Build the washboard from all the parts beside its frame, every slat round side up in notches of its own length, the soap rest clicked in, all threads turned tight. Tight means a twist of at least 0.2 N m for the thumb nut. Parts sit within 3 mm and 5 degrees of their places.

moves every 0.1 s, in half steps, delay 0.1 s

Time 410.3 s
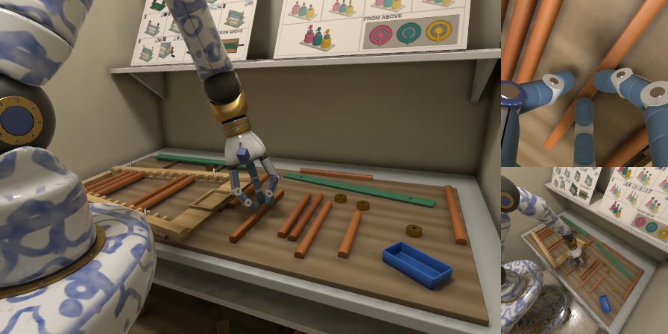C519 R499576410527596487415530543020t500482647i516509647m484509647e458450380

R515500494
R512500495
hold
hold
R501508498
R499514497
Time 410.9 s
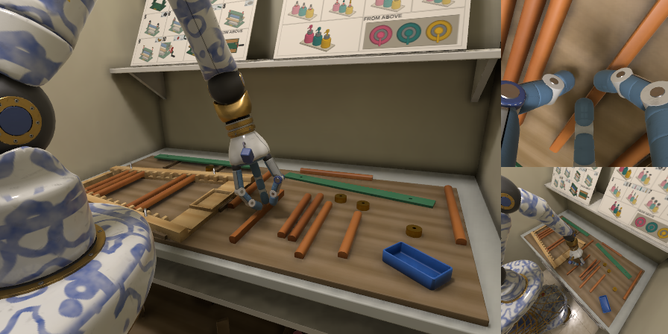C519 R502577410527596487415530544020t500482647i516509647m484509647e459450380

R499512497
R501504498502500501500
R506502497i500501500
R512502495
R513504493m500502501
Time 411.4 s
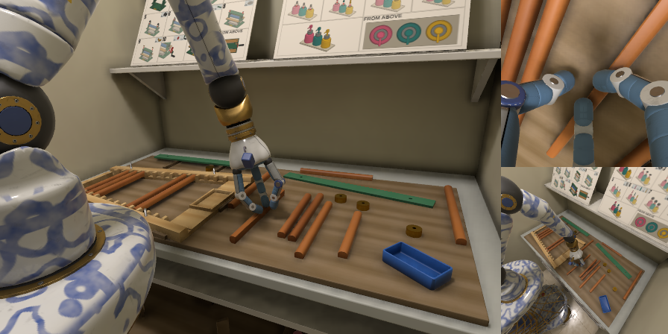C519 R502578409526596488415529544019t500482647i516508646m484508646e460451381

R513506493i500502501
R512506495
R509508496
R506506497m500501500
R503500499
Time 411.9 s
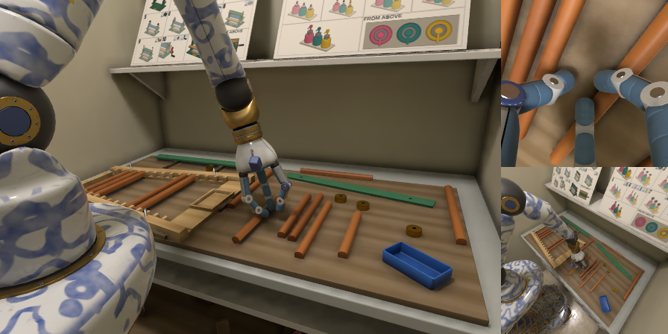C519 R505580407526596487415529544020t500482647i516509647m484509647e462452381

R500484500i500499500m500500499
R500474500
R500480500m500499500
R500492500
hold
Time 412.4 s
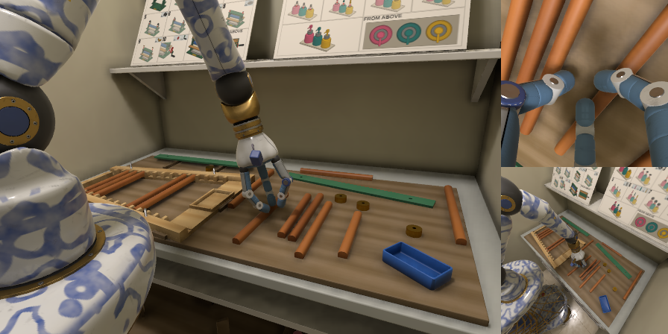C519 R505577407526596488415529544020t500482647i516509647m485509646e461450379

hold
R480506507513502530500t500498500i502501500m498501500
R463510518528502554500t500495500i505503500m495503500
R476504514524502543500
hold
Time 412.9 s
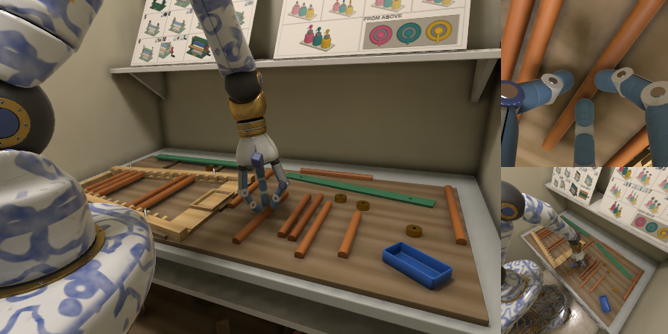C519 R501578409508600496412509547023t500480647i517510647m483510647e470450371

hold
R500500500502500501500
R502500501
hold
hold
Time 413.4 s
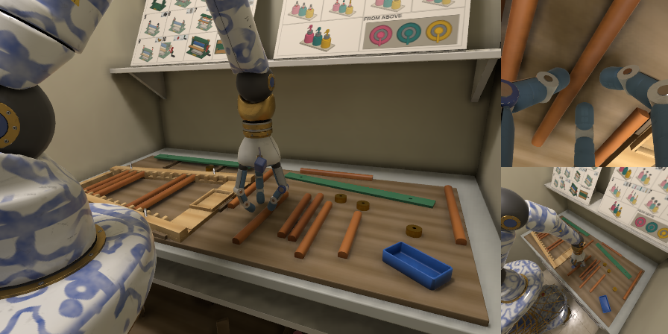C519 R500578410500600501412500547031t500477647i521512647m480512647e474451368

R500510500
R500520500
R500526500
R500524500
R500514500
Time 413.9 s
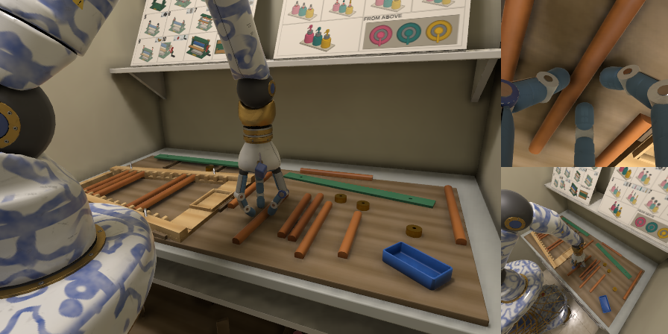C519 R500581410500600501412500547031t500477647i521512647m480512647e476453369

hold
Rt500503500i497499500m503498500
Rt500506500i495497500m505497500
hold
Rt500506500i495497500m505497500
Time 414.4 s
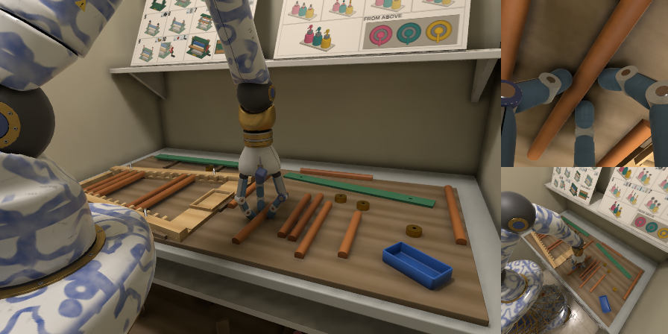C519 R500583410500600501412500547024t500480647i518510647m483510647e476454370

Rt500503499i498499499m502498499
Rt500503498i497498498m503498498
hold
hold
Ri500499499m501498499
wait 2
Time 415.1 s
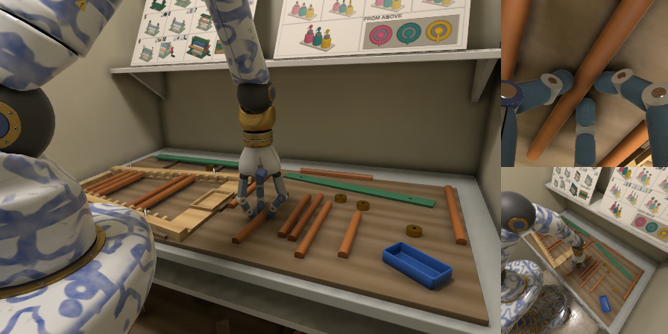C519 R500583410500600501412500547020t500480647i515510646m485510646e476454370

R494480503
R484458509
R452454526500498500500
R416464545
R396476557500498500500
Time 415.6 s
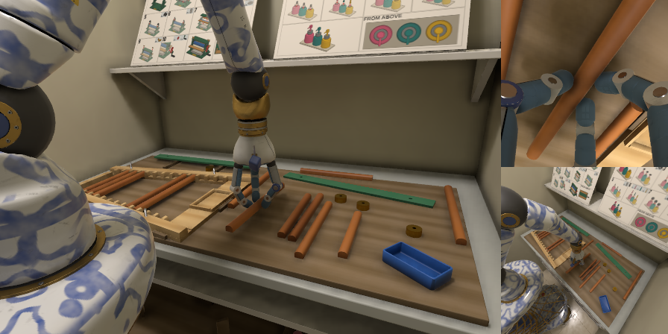C519 R493576414500600501411500546021t500481647i515510645m485510646e468449370

R391484561500498500500
R390492560499498502500
R390498560499498502500
R390502559
R395506559502496501500
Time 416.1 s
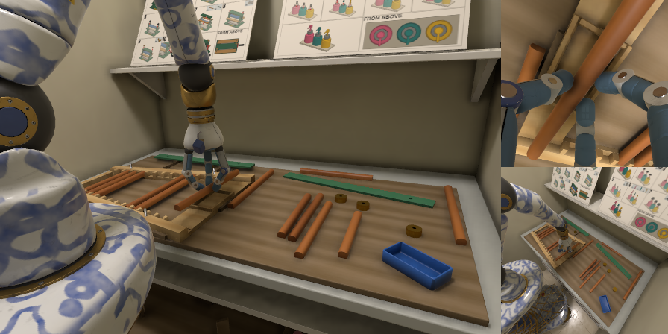C519 R463573430500600500411500545021t500481647i515510645m485510646e455448380

R408514552
R425520541
R458514523
hold
hold
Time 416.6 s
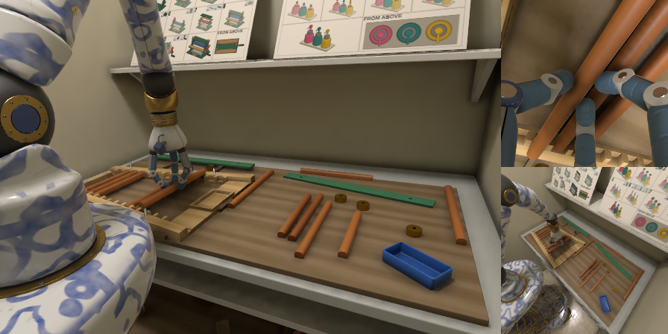C519 R444576440500600500410500544021t500481647i515510645m485510646e448452387

R501500498
hold
R501506498500498500500
R501514498503498499500
R500520500503498499500
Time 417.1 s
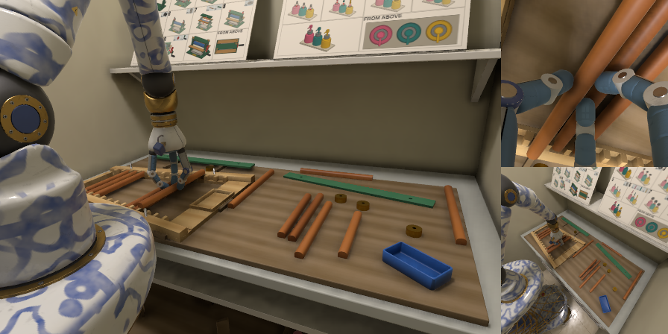C519 R445577440500600501410500543021t500481647i515510645m485510646e449452388

R500518500t500502499i499499500m501499499
R503510499t500501500m500499500
Rt500499500i501501500m499501500
R501496498i502502500m498501501
R500490500t500498500i503502500m497502500
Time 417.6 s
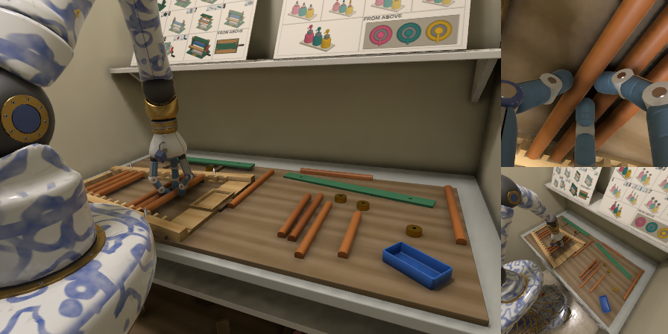C519 R445580440500600502409499542021t500480647i515509645m485509645e449453389

Rt500498500
R502496501
Ri501500501m498501501
Ri501500501m498501501
R501496498i502500501
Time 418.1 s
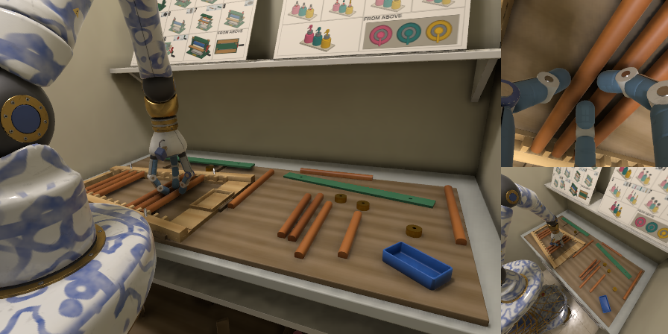C519 R445579440500600502409499542026t500478647i518511645m483511646e449453388

R517474489
R540452476t500499500m498500500
R572454460
R598468446
R610480440497500501500
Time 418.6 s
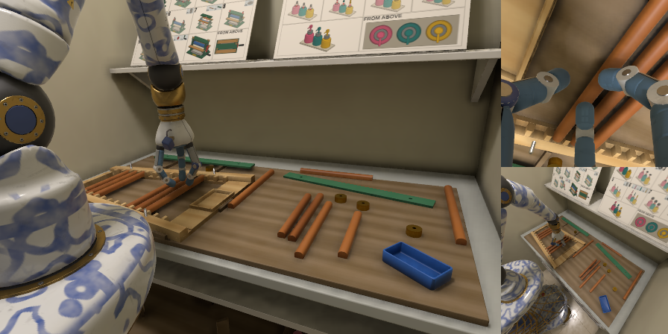C519 R456571434500600502409499542029t500477647i519511646m480512646e454446377

R612486436i501501500
R611492438
R612496436
R612500436
R611502438
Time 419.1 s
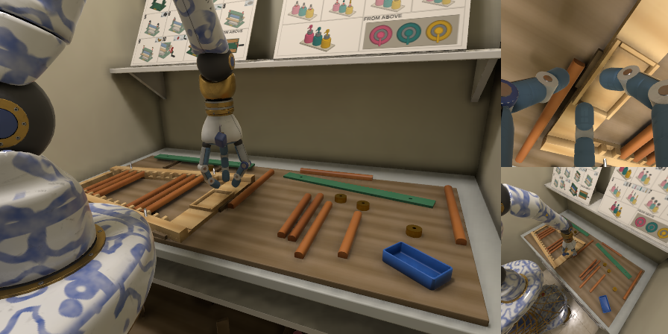C519 R486568417500600501409499542031t500477647i520512646m480512646e466445366

R611506438
R612508436
R611510438
R610512440
R611518438e550532479
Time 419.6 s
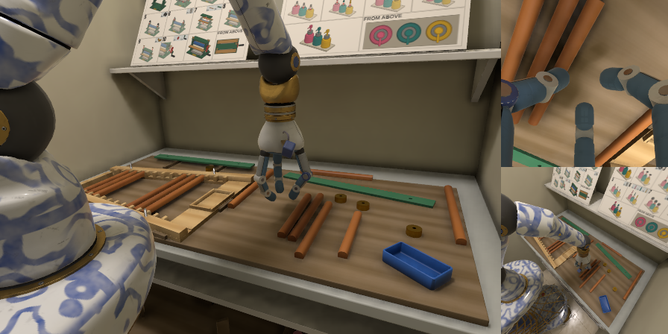C519 R516570401500600501409499542031t500477647i520512646m480512646e480451357

R609524439e552538480
R590532449498502499500
R569536460
R538524480
R513510493
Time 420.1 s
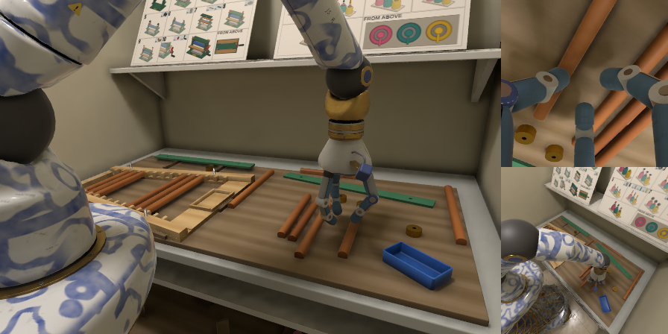C519 R539577388499600501410499543031t500477647i520512646m480512646e491459353

R500500500
hold
hold
hold
R499510502
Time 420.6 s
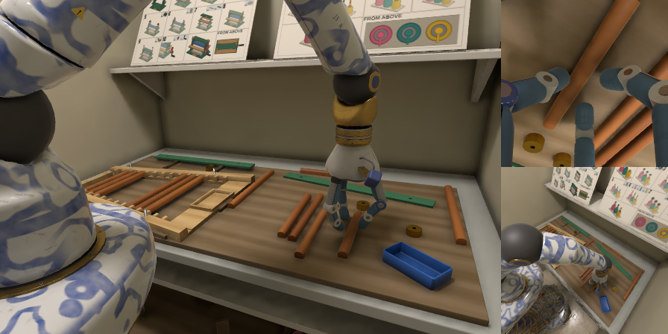C519 R541578388500600500410500543031t500477647i520512646m480512646e492460353

R499520502
R500524500
R500522500
R500514500
hold
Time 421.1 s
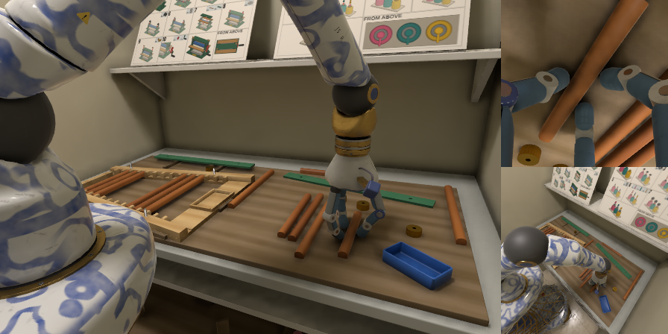C519 R541583388500600500410500543030t500477647i520512646m480512646e494463354

hold
Rt500503500i498499500m502499500
Rt500505500i496498500m504498500
hold
Rt500505500i496498500m504498500
Rt500501500i496497500m504497500
Rt500502499i499499499m501499499
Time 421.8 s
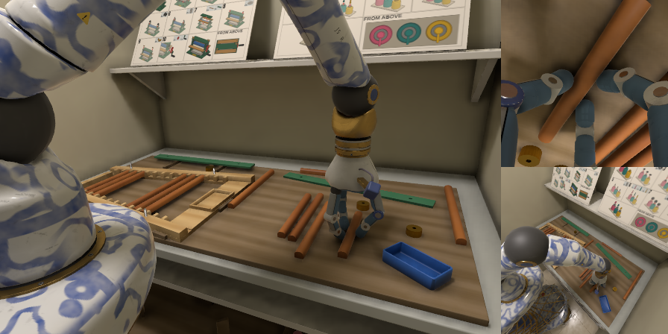C519 R541583388501600500410500543022t500481647i516510647m484510647e494463354

Rt500503499i498498499m502498499
Ri499498499m501499499
Rt500505498m502498499
hold
hold
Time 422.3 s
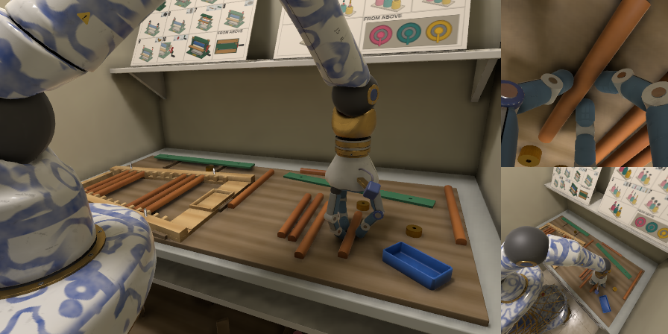C519 R541583388501600500410500543021t500481647i516510646m485510646e494463354

R488476505t500504499i498498499
R472452514
R436448533
R400462555
R379472566
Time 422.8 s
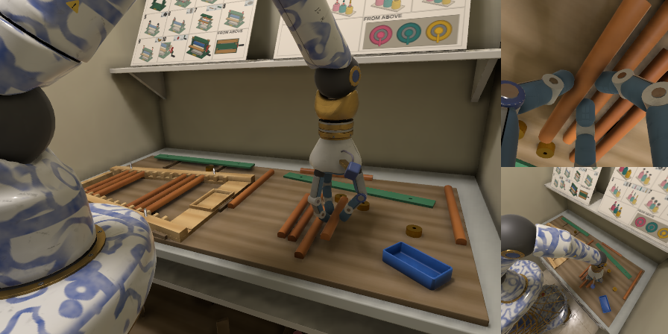C519 R528574394501600501410500543021t500481647i515510646m485510646e484454356

R375480566
R372486567
R374488568
R375490566
R374492568
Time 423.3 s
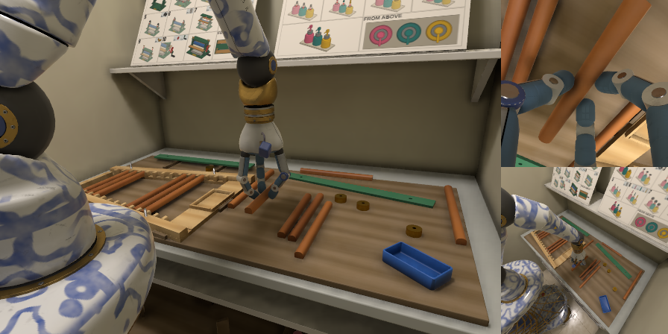C519 R494570412501600500410501543021t500481647i515510646m485510646e468446365

R374496568
R372496567
R373496565
R375498566
R374500568
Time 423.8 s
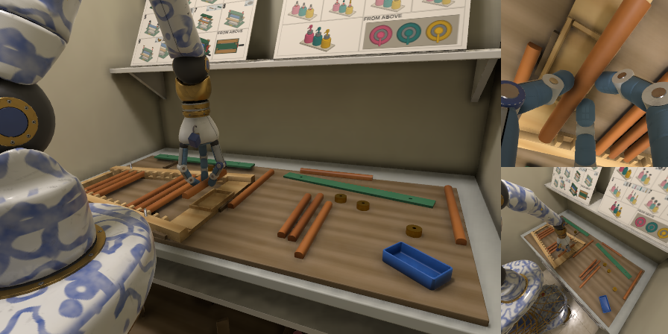C519 R460569429501600500410500543021t500481647i515510646m485510646e453445376

R375500566
R374500568
R375502566
R375504566
R375504566
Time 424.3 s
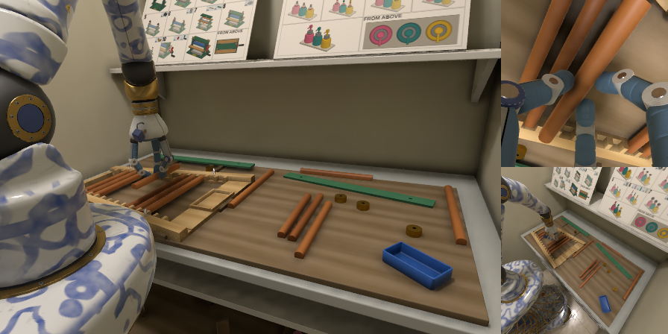C519 R430569445500600500410500543021t500481647i515510646m485510646e442450386

R375506566
R374508568
R374512568
R379516564
R394524556
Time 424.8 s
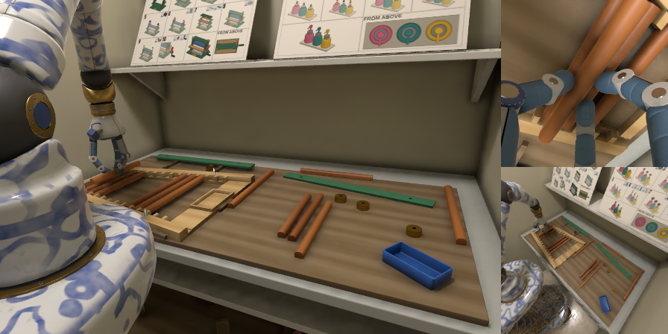C519 R393572463500600499410500543021t500481647i515510646m485510646e422465402

R415528547
R452520529
hold
hold
R503498499
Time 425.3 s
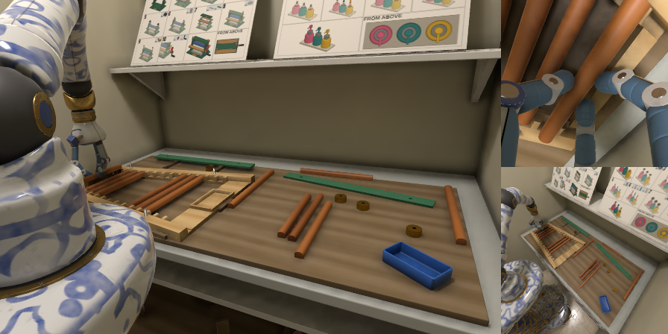C519 R381576470500600500410500543021t500481647i515510646m485510646e415475407

R500500500
R502506501
R504514500500498500500
R503518499
R500516500t500503499i499498499m502498499
